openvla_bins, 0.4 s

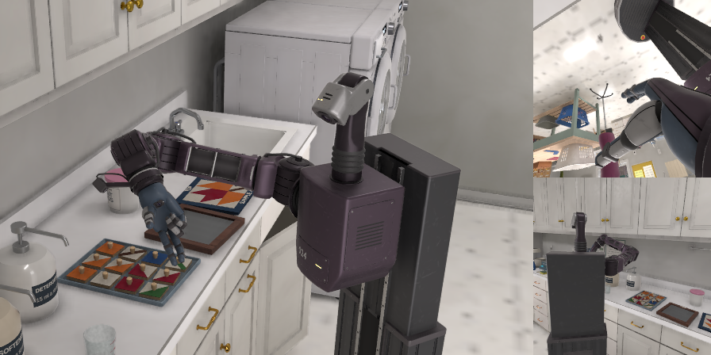R -184 116 1316, 25 55 -80, 41 68 60, 81, tips 13 -11 103, 20 89 104, 5 90 105, -8 34 55, -18 33 50. Base. Camera 1865, 4 -92 -40

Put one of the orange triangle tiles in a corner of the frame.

61 157 232 139 255 51 255 128 128 128 128 128 128 128 128 128 128 128 128 128 128 128 128 128 128
